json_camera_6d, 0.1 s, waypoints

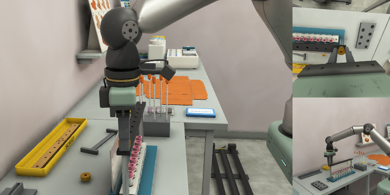R -44 89 613, 0 96 30, 5 29 -95, 25. Camera 442, 0 -95 -30
{"arm": {"position": [-0.044, 0.089, 0.613], "rotation": [0.999, -0.020, 0.049, 0.052, 0.295, -0.954], "gripper": 0.025}}

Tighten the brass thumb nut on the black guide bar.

{"arm": {"position": [-0.045, 0.088, 0.612], "rotation": [0.660, 0.221, -0.718, -0.751, 0.201, -0.629], "gripper": 0.000}}
